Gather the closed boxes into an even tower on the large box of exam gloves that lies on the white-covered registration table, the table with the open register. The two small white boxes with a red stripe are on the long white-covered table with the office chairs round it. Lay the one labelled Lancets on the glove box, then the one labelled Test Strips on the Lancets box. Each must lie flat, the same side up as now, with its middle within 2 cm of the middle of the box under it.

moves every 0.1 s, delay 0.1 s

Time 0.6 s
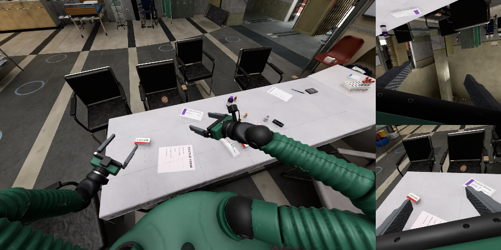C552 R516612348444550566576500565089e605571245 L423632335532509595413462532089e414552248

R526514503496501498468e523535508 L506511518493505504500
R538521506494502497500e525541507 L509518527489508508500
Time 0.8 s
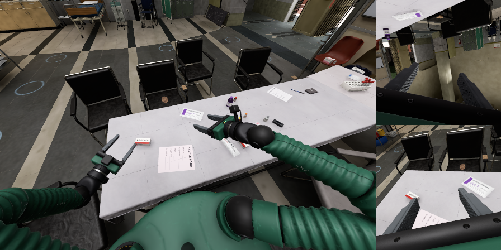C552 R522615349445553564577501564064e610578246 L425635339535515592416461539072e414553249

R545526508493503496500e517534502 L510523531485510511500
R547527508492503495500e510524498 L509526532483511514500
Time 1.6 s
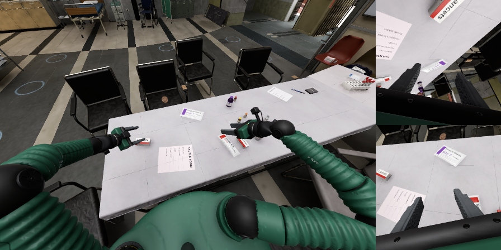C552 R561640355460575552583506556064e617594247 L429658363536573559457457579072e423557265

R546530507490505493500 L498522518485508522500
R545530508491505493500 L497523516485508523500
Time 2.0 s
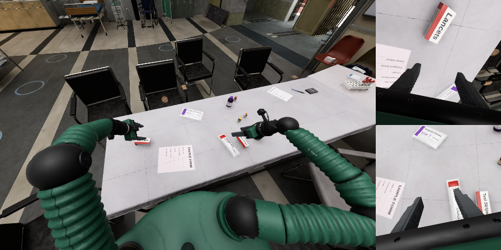C552 R580655359470585543587506550064e618595252 L428668371515592537480466592072e438564279

R542533508492505492500e497490521 L493522511485507524500
R541534508492505493500 L491523509485507524500
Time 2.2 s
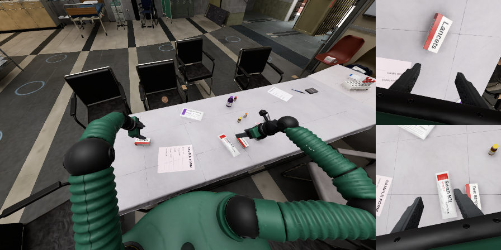C552 R586660360474588540588505547064e617594256 L427672373504596529488471595072e445571286

R538535509493505493500 L490524507484506523500
R534537510494505493500 L490523504485506522500
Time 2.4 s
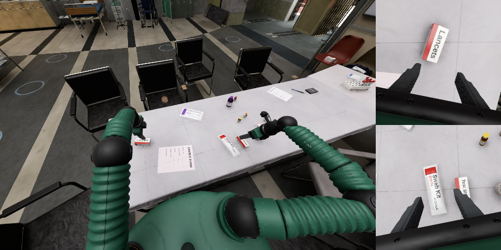C552 R594668362479591535590504544064e617595260 L425676375489598519497481598072e452581292

R529539511494504493500 L489522502486506520500
R519536510495504494500 L489519499488504517500e508548516
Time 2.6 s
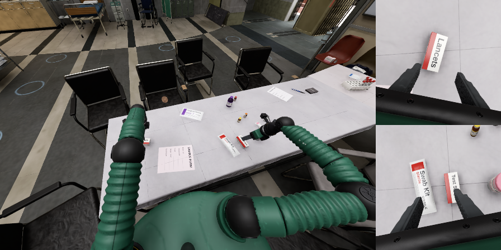C552 R601679365484594530591502541064e617597266 L422682376473596508505494600072e455591296

R510528508497503495500 L491515498491503513500e500539511
R503514504499502497500 L493508497495502508500e497522505
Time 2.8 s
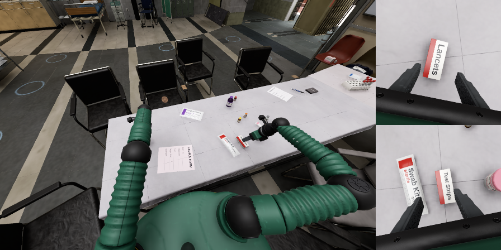C552 R603685366487595528592501539064e617599270 L420685376465594503507500600072e455599298

R501502500 Le499509502
L499498497
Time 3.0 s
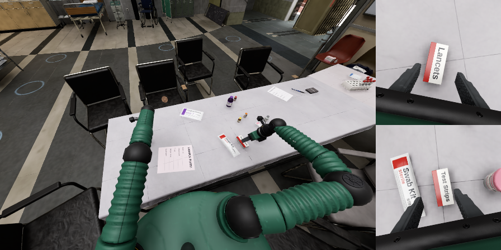C552 R603686366488595529592500539064e617600271 L420686376463593502507501600072e455601299

hold
hold
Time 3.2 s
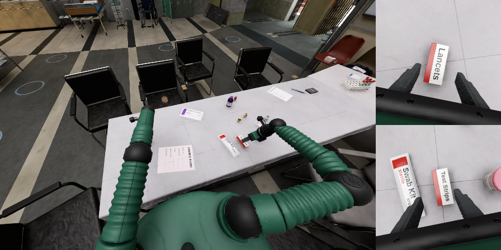C552 R603685366488595529592500539064e617600271 L420686376463593502507500600072e455601299

hold
L500498498
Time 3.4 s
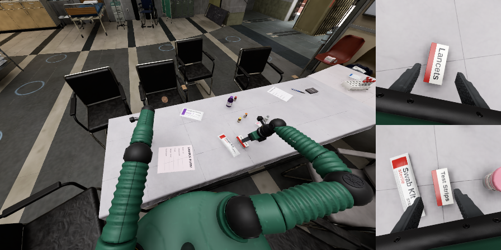C552 R603685366488595529592500539064e617600271 L420686376464593502507500600072e455601299

R499496499 L499497497
L499497497
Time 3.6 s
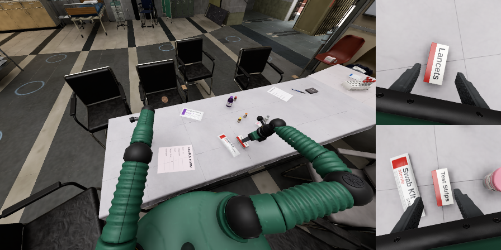C552 R603685366488595529592500539064e617599271 L420685376464593502507500600072e455601299

R499497498
hold
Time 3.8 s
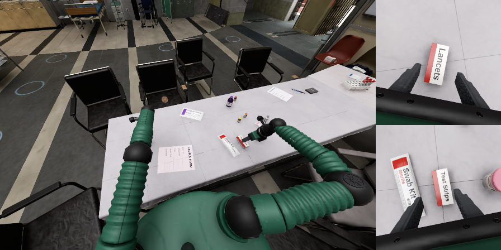C552 R603685366488595529592500539064e617599271 L420685375464593502507500600072e455600299

R499498499
hold
R502506503500501500500 L497507498500499500500
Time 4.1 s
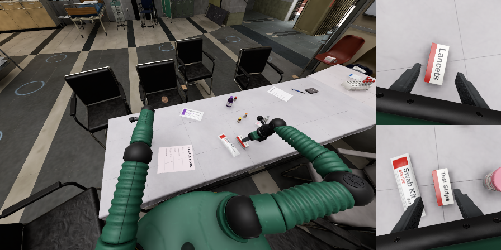C552 R603685366488595529592500539064e617599271 L420685375464593502507500600072e455600299

R505518508500502500500 L494521497
R504530512500503500500 L490532497501499500500
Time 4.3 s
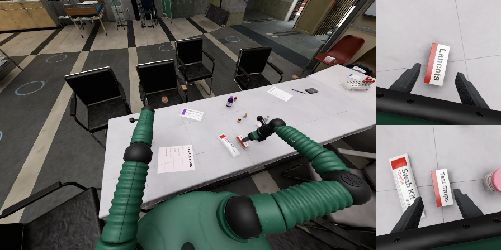C552 R604689368488595529593500537064e617602273 L419689375463593502506501600072e455603300

R499537513500503500500 L488537498501499500500
R497535511 L488533498
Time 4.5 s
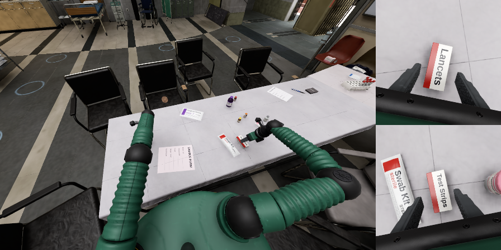C552 R604699371489595529594501535064e617606277 L416699375463593502505500600072e453608300

R496527508 L489526499
R497517504 L492516499
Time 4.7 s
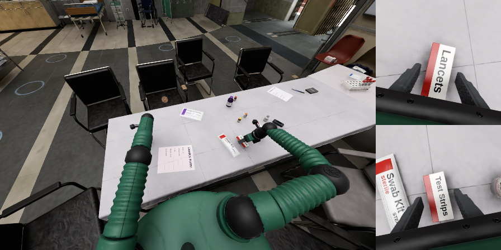C552 R603704373489595529594500535064e616610280 L414705375463593501505500600072e451613300

R498508502 L496508498
R500502500 L499502499
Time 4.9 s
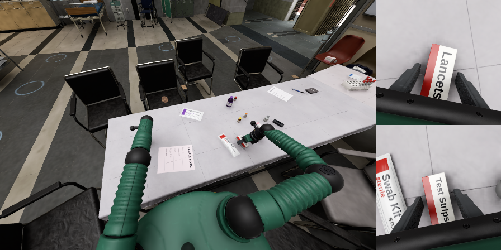C552 R603706374489595529594500535064e616611281 L414706375463593502505500600072e450615301

hold
hold
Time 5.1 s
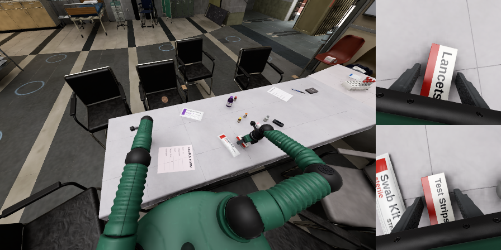C552 R604706374489595529594500535064e616612281 L413706375463593502505500600072e450615301

R499498499500500500460 L499499498500499500460
R499498499500500500460 L499499498500499500460
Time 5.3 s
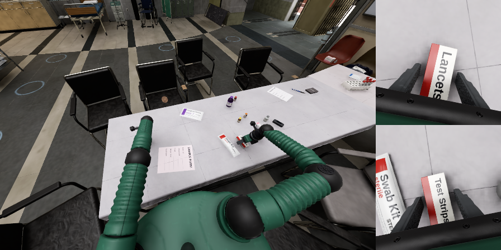C552 R603706374489595529594500535055e616612281 L413706375463593502505500600071e450616301

R499498499500500500460 L499498498500500500460
R499498499501500500460 L500498498500500500460
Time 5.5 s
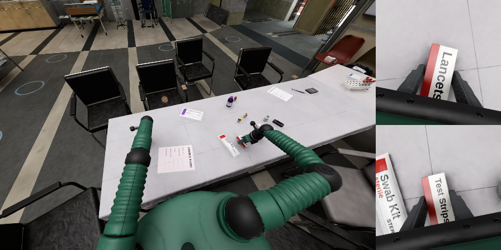C552 R603706374489595529594500535042e616612281 L413706375463593501505500600049e450616301

R500498499501500500490 L500498498501500500490
R500498499500500500490 L500498498501500500490
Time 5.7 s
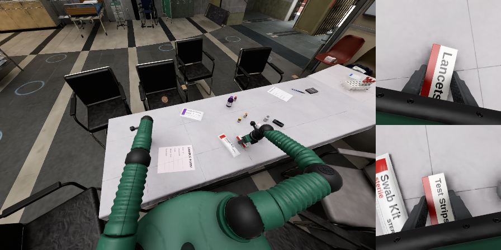C552 R603706374489595530594500535041e616612281 L413706375463593502505500600047e450615301

R500498499500500500490 L500498499500500500490
L500499499500500500490
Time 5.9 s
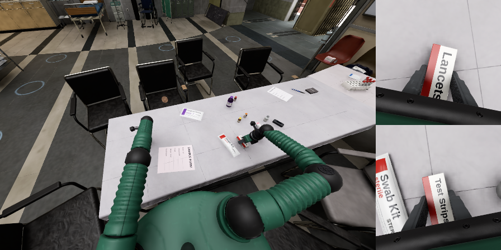C552 R604706374489595529594500535040e616612281 L414706375463593502505500600046e450615301

hold
hold
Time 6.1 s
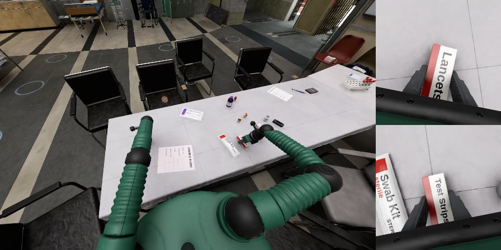C552 R603706374489595529594500535040e616612281 L413706375463593502505500600045e450615301

hold
hold
R499485499 L499485498500501499500
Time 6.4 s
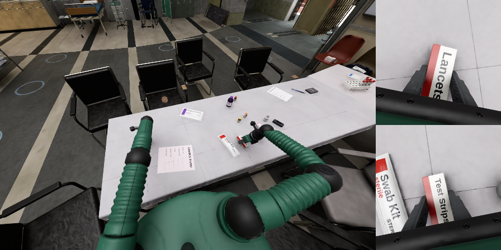C552 R604706374489595529594500535040e616612281 L413706375463593502505500600045e450615301

R497470499 L499471497499502499500
R493456497500499500500 L500463496498507498500
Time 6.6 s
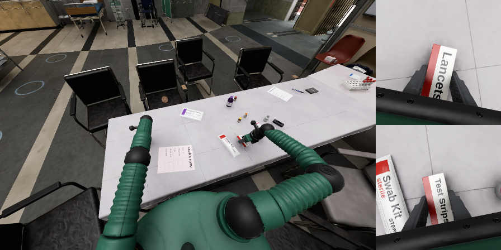C552 R603701374489595530594500535040e616608280 L413701375464593502506500600045e451610300

R487449496499497500500 L501463495497512497500
R479448495499493500500e496476497 L501462494496520495500
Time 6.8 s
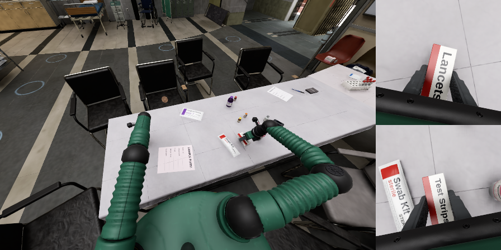C552 R600688373489595529593500538040e615602279 L414692374467594504518502598045e451602299

R471452494499490500500e495479499 L500463491496525494500
R462459492499489499500e494481502 L500464488496528494500
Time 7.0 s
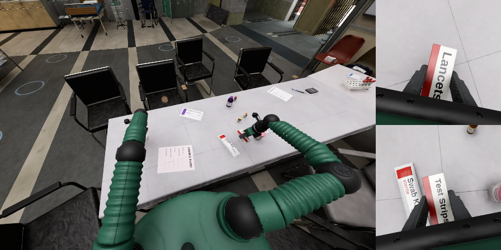C552 R595680372487595528590499543040e615597277 L414686373471595507533503594045e450592297

R455465491498488500500 L501466486496529494500
R450472491499487500500 L501469483497530495500
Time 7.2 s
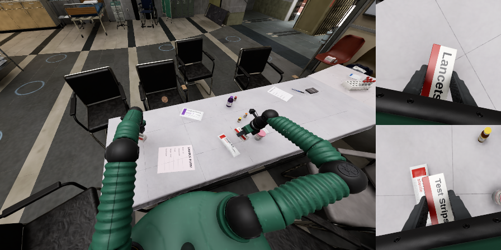C552 R586673371486596526586499550040e613593278 L414679371477597510552504585045e447583293

R447479491499487500500 L500472480498530495500
R446484490499486500500 L501476477499530495500
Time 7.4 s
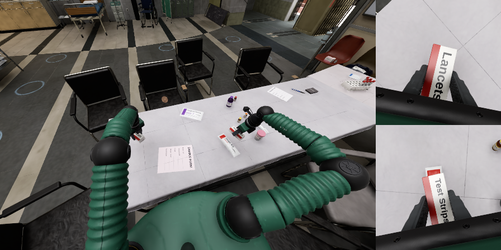C552 R575669369484596524581499558040e611590280 L414673367482598513570503571045e444574288

R445486490499486501500 L501480474500530496500
R444489490500486501500 L500483472501530497500
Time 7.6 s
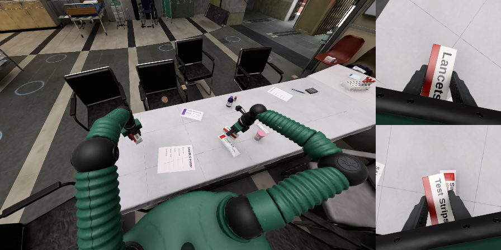C552 R564666368481596521575500566040e610588283 L415669362488598517584501554045e440567282

R444491489500486501500 L500486470501530497500
R444493489500486501500 L500489469502530497500
